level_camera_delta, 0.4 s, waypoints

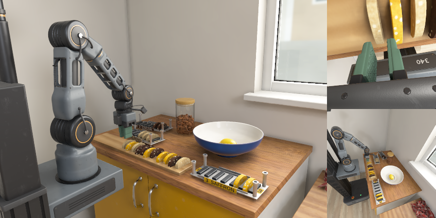R -180 385 1092, 0 100 -1, 73 -1 -69, 19. Base. Camera 1362, -1 24 97, 100 3 0

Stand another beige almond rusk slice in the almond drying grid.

R497503503500500501500 B500500500
